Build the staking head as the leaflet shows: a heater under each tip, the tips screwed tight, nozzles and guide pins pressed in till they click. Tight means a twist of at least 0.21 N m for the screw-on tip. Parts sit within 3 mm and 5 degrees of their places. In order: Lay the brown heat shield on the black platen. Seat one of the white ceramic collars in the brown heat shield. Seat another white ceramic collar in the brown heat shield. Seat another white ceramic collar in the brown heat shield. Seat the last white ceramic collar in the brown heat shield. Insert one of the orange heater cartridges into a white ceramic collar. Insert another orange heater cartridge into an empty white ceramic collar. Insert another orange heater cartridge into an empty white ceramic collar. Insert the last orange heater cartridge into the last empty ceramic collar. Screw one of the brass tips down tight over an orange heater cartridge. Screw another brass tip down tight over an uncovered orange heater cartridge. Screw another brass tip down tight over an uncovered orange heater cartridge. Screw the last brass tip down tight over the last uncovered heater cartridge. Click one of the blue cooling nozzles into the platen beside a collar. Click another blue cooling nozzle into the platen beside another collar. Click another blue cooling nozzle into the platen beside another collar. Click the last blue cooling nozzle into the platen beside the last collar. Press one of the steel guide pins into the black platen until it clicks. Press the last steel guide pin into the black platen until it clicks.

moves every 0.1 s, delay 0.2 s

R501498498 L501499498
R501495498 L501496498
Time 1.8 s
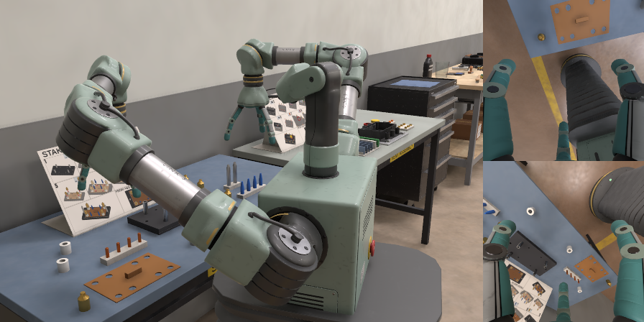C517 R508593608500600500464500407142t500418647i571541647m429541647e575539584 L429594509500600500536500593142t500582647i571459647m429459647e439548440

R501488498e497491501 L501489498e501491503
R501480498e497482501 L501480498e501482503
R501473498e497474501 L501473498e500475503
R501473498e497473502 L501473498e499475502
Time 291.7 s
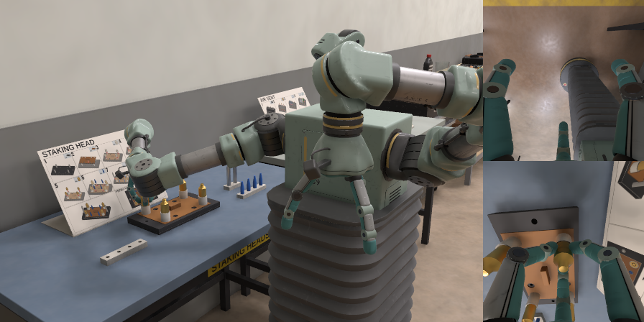C517 R415656639500600500481500598021t500482646i517508645m484509646e435614574 L537584424500600500401500515142t500582647i571459647m429459647e606540433

R501497500500534501500t500523487i476489485m523480481
R501497500500534501500t500524486i474489484m524479480
R501497500500534500500m523478480
R501497500500528500500i473491484
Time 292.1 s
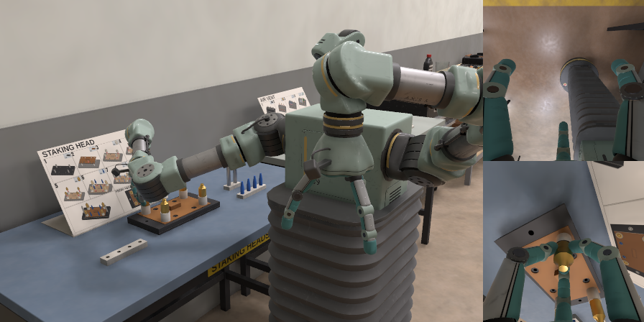C517 R415656639500600500520500598020t500482646i518506645m486510645e436618576 L537584425500600500401500515142t500582647i571459647m429459647e606540433

R501497500500518500500
Ri472494484m521475480
hold
R501498500500499500500i471496484m520473480
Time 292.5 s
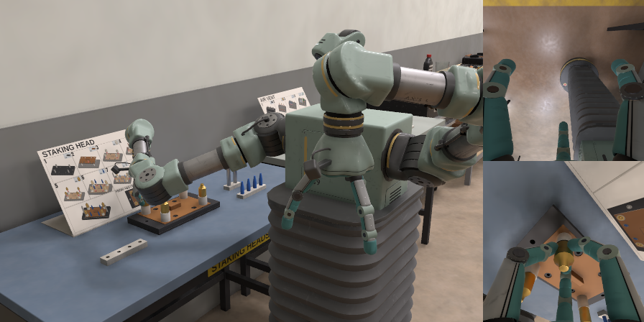C517 R415657639500600500542500591020t500483646i519504645m488512645e437620577 L537584424500600500401500515142t500582647i571459647m429459647e606540433

R501498500500499500500
Ri471497485m519472480
hold
Rt500524486i470498484m519471479
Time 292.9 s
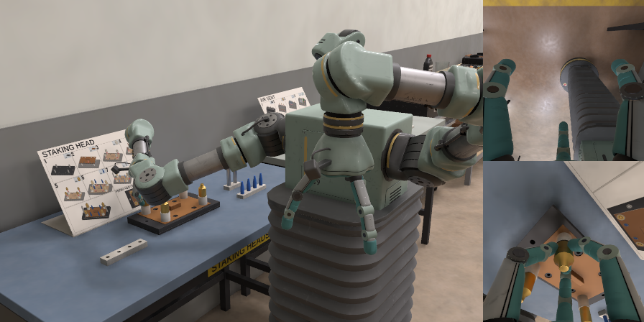C517 R415657639500600500541500591020t500483646i519505645m487512645e437620577 L537584424500600500401500515142t500582647i571459647m429459647e606540433

Rt500518490i477495488m518478484
Rt500506497i492499497m506493496
Rt500499500i501500500m499500500
Rt500498500i501501500m498501500
Rt500497500i502502500m497501500
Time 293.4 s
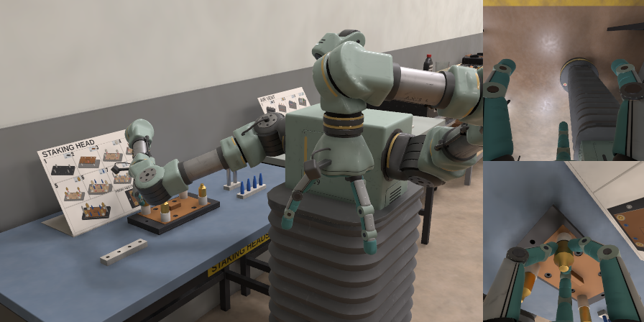C517 R415657639500600500541500591022t500482646i520505645m487512645e437620577 L537584424500600500401500515142t500582647i571459647m429459647e605540433

R502499500t500497500i502502500
Rm498500500
Ri500501500m498500500
R502496500t500495500i502504501m494501501
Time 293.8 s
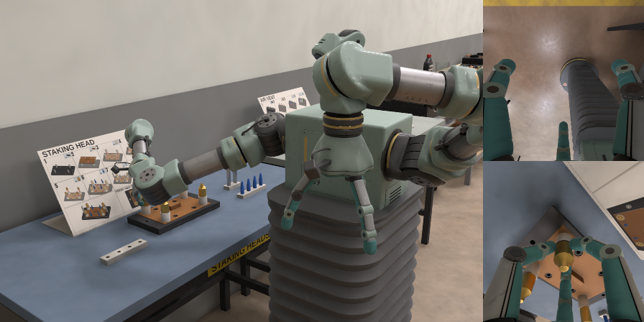C517 R415657639500600500542500591028t500478646i522507645m484514646e437620577 L537584424500600500401500515142t500582647i571459647m429459647e605540433

R502482500t500495500i502505501m493501501
R502467501t500496500i502505501
R507458503500498500500t500498500i501504501m496500500
R516458508500494500500t500504500i497500500m503497500
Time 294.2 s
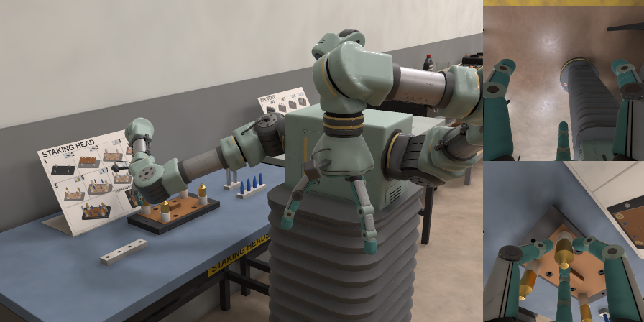C517 R416654638500600500542500591037t500473646i524511646m478514646e437619577 L537584425500600500401500515142t500582647i571459647m429459647e605540433

R534468517500484500500i496499500
R551480527500473500500i496498500m504497500
R566491535500465500500t500499500i500501500m500499500
R573498538500461500500t500506498i493496497m508495497
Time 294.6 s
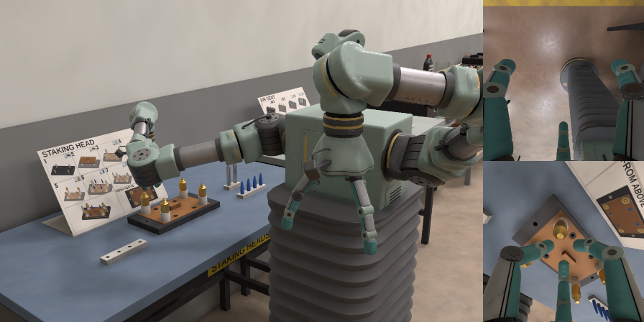C517 R421642642500600500532500595032t500476646i521512646m480512647e433606577 L537584424500600500401500515142t500582647i571459647m429459647e606540433

R575501539500459500500t500502500i498499500m501499500
R576502539500459500500t500505498i493496497m507496497
R576503539500458499500t500499501i501501501m498502501
R576503539500458499500t500504499i495497498m506497498
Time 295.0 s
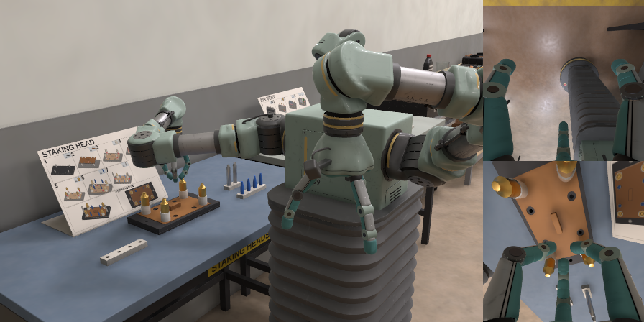C517 R444641656499600500489500599024t500479645i517510645m483509645e431596587 L537584425500600500401500515142t500582647i571459647m429459647e606540433

R576503539500458499500t500498502i503502502m496502502
R576502539500458500500
R577502539501458500500
R576504539501459500500t500499500
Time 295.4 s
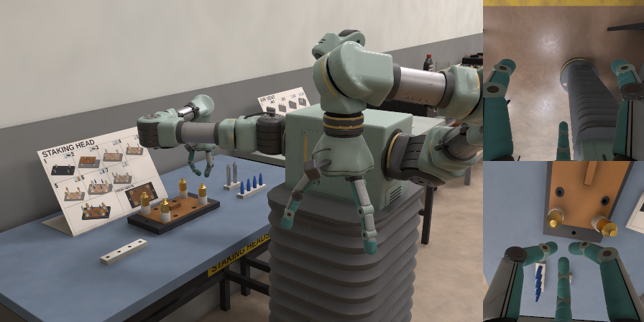C517 R468643670500600499445501583021t500480646i516509645m485509645e434588607 L537584424500600500401500515142t500582647i571459647m429459647e605540433

R570509536501462499500
R560515531500466499500
R542522521500477499500
R524525512
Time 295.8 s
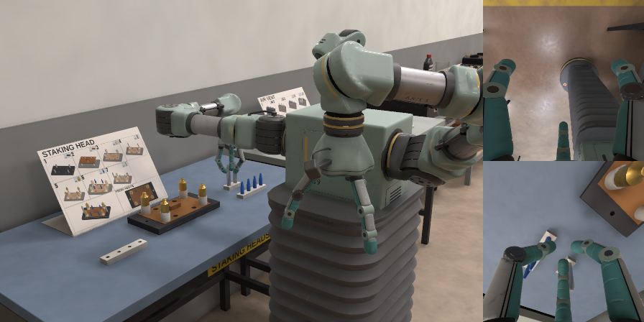C517 R493646685500600499412500547027t500478646i518511646m481510647e447585634 L537584425500600500401500515142t500582647i571459647m429459647e605540433

R511519505501496500500
R504510501
R502503500
hold
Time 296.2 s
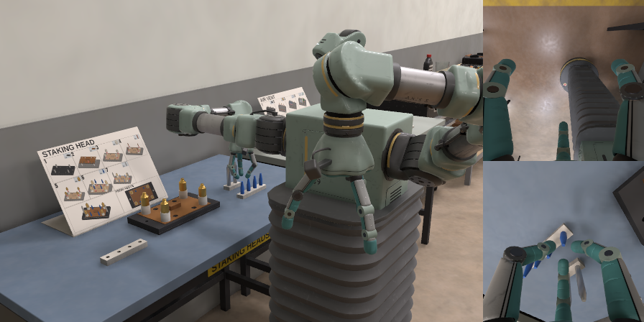C517 R499653688500600499407500537027t500478646i518511646m481511647e451586639 L537584424500600500401500515142t500582647i571459647m429459647e605541433

hold
hold
R501509500500499500500
R501519500
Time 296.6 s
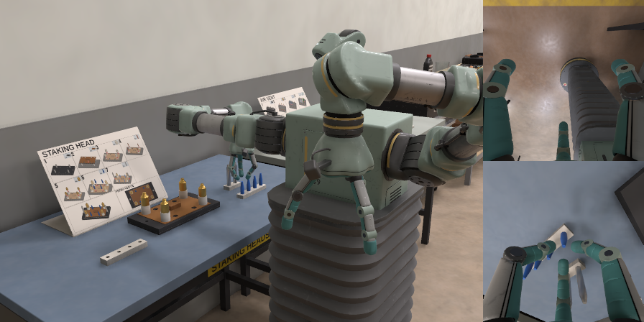C517 R499653688500600500407500537027t500478646i518511646m481511647e451586639 L537584424500600500401500515142t500582647i571459647m429459647e605540433

R501526500
R501527500
R501524500
R501520500
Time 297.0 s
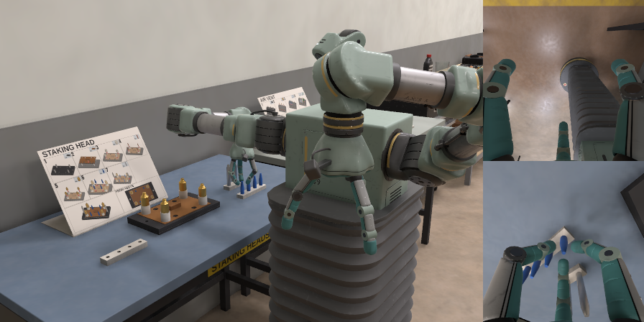C517 R499660688500600500407500536027t500478646i518511646m481511647e451586640 L537584424500600500401500515142t500582647i571459647m429459647e605540433

R501512500
hold
hold
Rt500504500i497498500m504498500
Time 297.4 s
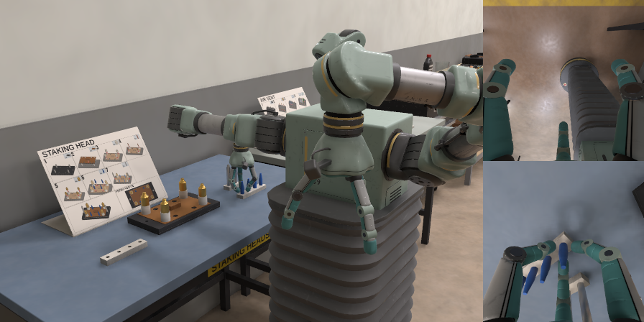C517 R499666688500600500407500536027t500478646i518511646m481511647e452587641 L537584425500600500401500515142t500582647i571459647m429459647e605540433

Rt500508500i494496500m507496500
Rt500505498i493496497m507496497
Rt500502500i498499500m502499500
Rt500504501i497498501m503498501
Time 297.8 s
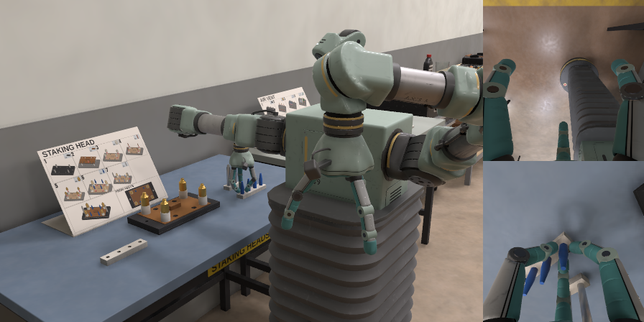C517 R499666688500600500407500536017t500484646i515509646m486508647e452587641 L537584424500600500401500515142t500582647i571459647m429459647e605540433

Rt500503501i503501501m498501501
Rt500502499i498499499m503498499
Rt500509495i488493493m513493492
Rt500515491i479488487m521488486
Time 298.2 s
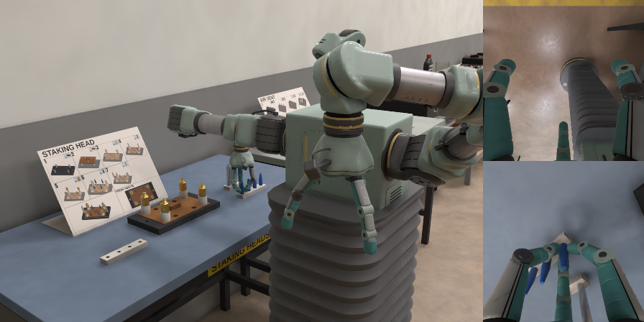C517 R499666688500600500407500536013t500487647i513508646m487507647e452587641 L537584424500600500401500515142t500582647i571459647m429459647e605540433

Rt500518489i476486484m524486483
Rt500518489i477487484
hold
hold
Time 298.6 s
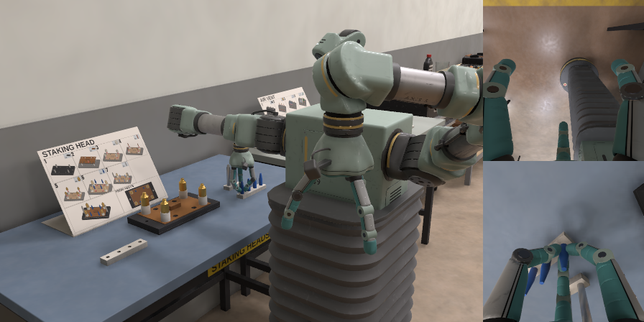C517 R499666688500600500407500536008t500488645i511506645m489506645e452587641 L537584424500600500401500515142t500582647i571459647m429459647e605540433

R501483500
R500466499
R494446494500498500500
R485436486
R472436476500497501500
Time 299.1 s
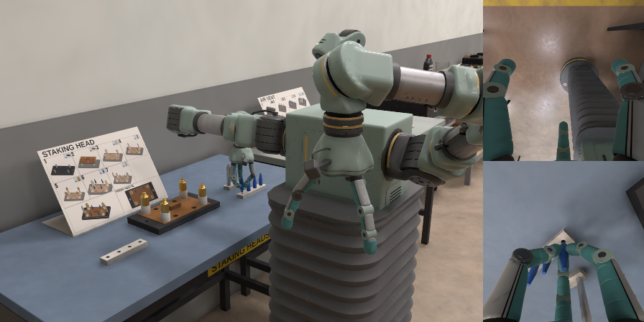C517 R499660688500600500407500536008t500488645i511506645m489506645e451586640 L537584425500600500401500515142t500582647i571459647m429459647e605540433

R460444466500496501500
R450457457500496501500
R444469452499496501500
R441481449499496501500
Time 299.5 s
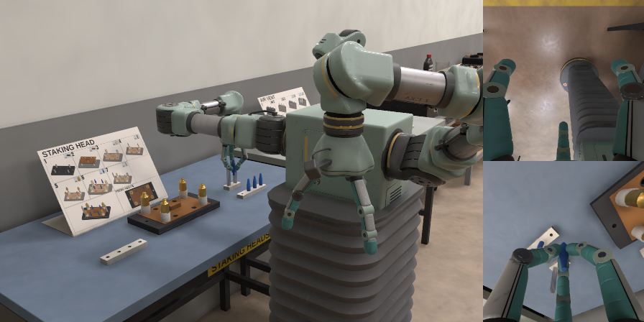C517 R487638677500600501405500532008t500488645i511506645m489506645e441583625 L537584424500600500401500515142t500582647i571459647m429459647e605540433

R440492448499496500500
R443508451499496500500
R448525455499496500500
R460545465499496501500
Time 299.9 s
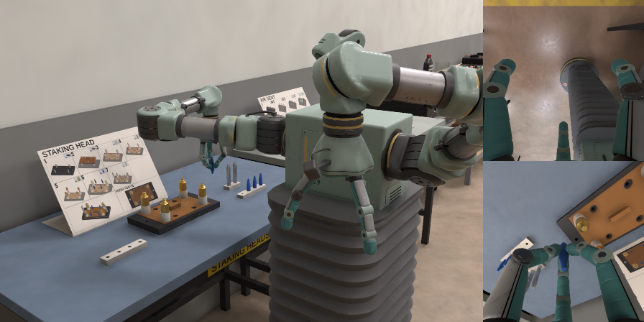C517 R468635660500600500404500528008t500488645i511506645m489506645e433582601 L537584424500600500401500515142t500582647i571459647m429459647e605540433

R472558475500496501500
R486557486
R495546493
R499528498
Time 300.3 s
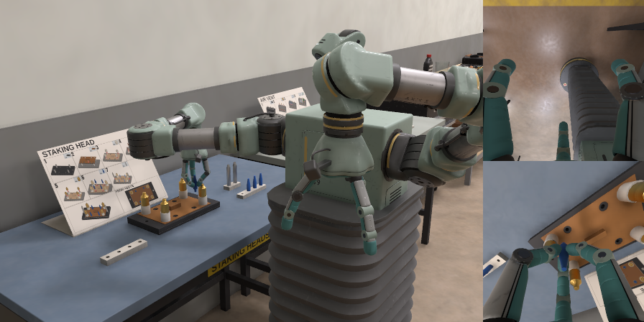C517 R457651649500600500403500524008t500488645i511506645m489506645e431594586 L537584424500600500401500515142t500582647i571459647m429459647e605540433

R501513499
hold
Ri477487483
hold
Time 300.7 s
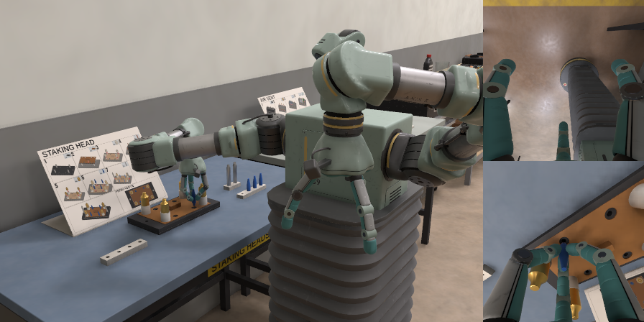C517 R456659649500600500403500523008t500488645i511506645m489506645e431599584 L537584425500600500401500515142t500582647i571459647m429459647e605540433

hold
R501500501
R501502501
R502504500
R502505500
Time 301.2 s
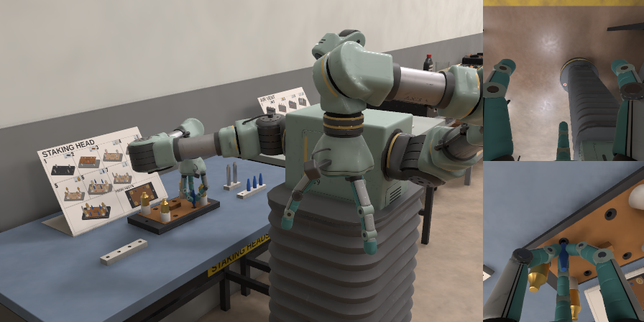C517 R456659649500600500403499523008t500488645i511506645m489506645e431599584 L537584424500600500401500515142t500582647i571459647m429459647e605540433

R502505500
R501505500
R501504500
hold
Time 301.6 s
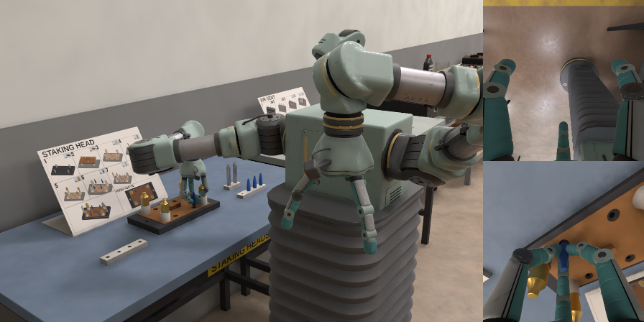C517 R456661649500600500403500523008t500488645i511506645m489506645e432601584 L537584424500600500401500515142t500582647i571459647m429459647e605540433

hold
hold
R501505500
R501509500
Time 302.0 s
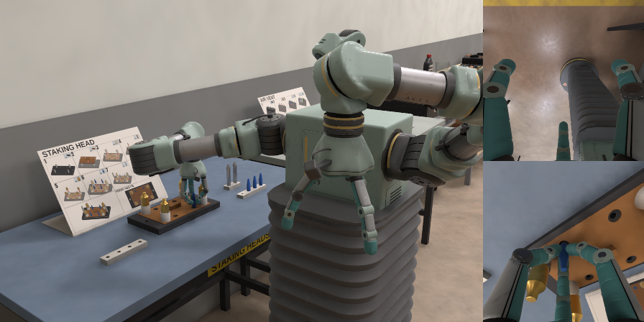C517 R456662649499600500403499523008t500488645i511506645m489506645e432602584 L537584424500600500401500515142t500582647i571459647m429459647e605540433

R501512500
R501513500
hold
hold
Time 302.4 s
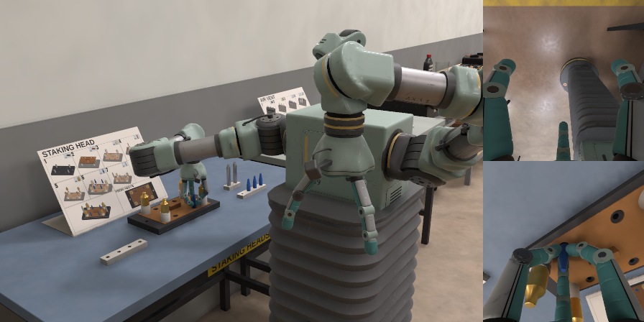C517 R456664649499600501403499523008t500488645i511506645m489506645e432603584 L537584424500600500401500515142t500582647i571459647m429459647e605540433

R500502500
R500497500
R501496500
hold
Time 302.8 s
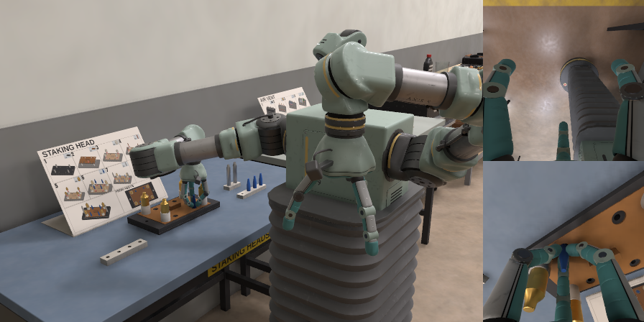C517 R456664649499600501403499523008t500488645i511506644m489506645e432603584 L537584424500600500401500515142t500582647i571459647m429459647e605540433

hold
hold
Rt500514493i482490489m519490488
Rt500505498i494496497m507496497
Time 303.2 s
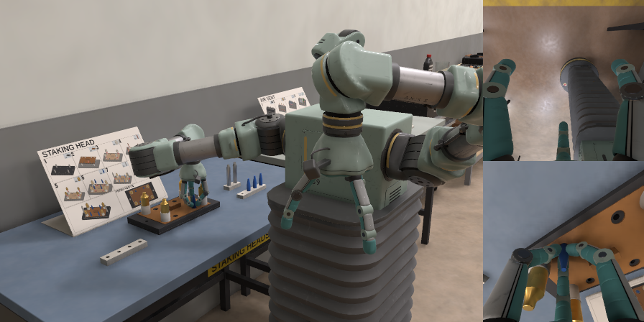C517 R456664649500600500403500523008t500488645i511506645m489506645e432603584 L537584425500600500401500515142t500582647i571459647m429459647e605540433

Rt500499500i501500500m499500500
Rt500498500i501501500m498501500
Rt500497499i502501499m498501499
Rt500497499i502501499m498501499
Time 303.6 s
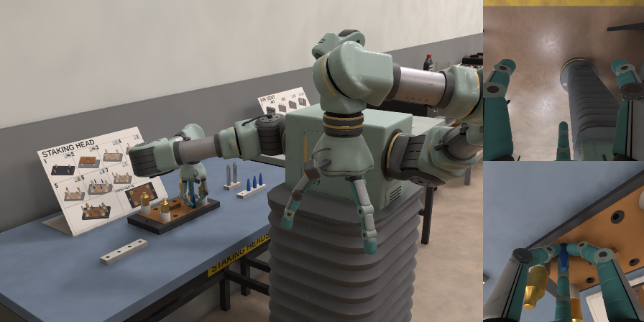C517 R456664649500600500403499523012t500487646i512507646m488507646e432603584 L537584424500600500401500515142t500582647i571459647m429459647e605540433

hold
Rt500499500m498501500
R501496500t500497501i503501501m497502501
R501483500t500496501i503502501m497502501
R501466501i503502502m497502501
